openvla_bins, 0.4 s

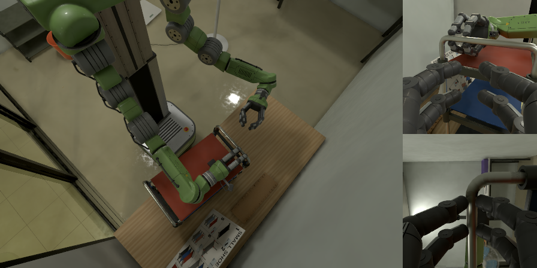R 161 81 919, 79 -56 24, -3 36 93, 6, tips 18 -8 146, 18 13 147, -18 13 146, -18 -9 145. L 206 -44 998, -44 84 -33, -90 -42 13, 18, tips 19 17 147, 18 -17 147, -18 -17 146, -18 17 147. Base. Camera 1303, 3 -35 -94

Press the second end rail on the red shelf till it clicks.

128 129 131 128 128 128 20 128 111 137 128 154 141 128 154 141 128 105 140 128 128 128 128 128 128 35 128 128 128 128 128 128 128 128 128 128 128 128 128 128 128
